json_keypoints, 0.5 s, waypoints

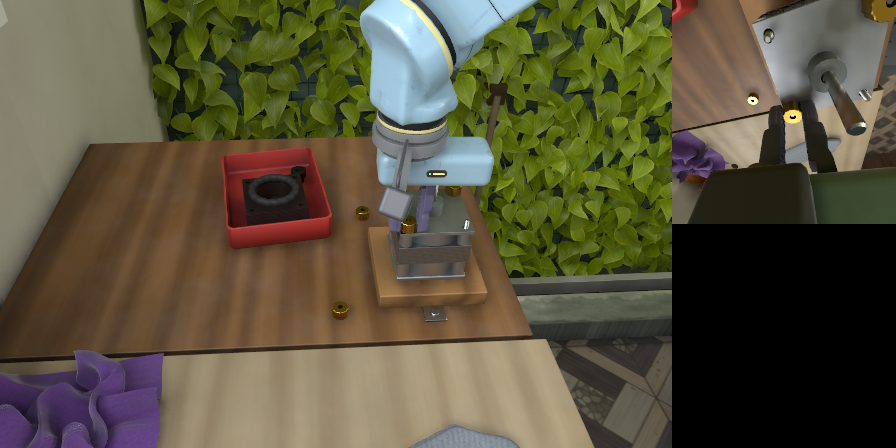R 521 -230 105, 0 1 -100, -100 6 0, 16. Camera 618 215 463, -5 -77 -63, -100 6 1
{"arm": {"points": [521.0, -230.7, 224.7, 539.1, -231.1, 104.8, 503.7, -229.0, 104.7]}}

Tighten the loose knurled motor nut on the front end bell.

{"arm": {"points": [515.9, -233.2, 224.6, 519.5, -241.6, 104.6, 512.8, -222.8, 104.7]}}
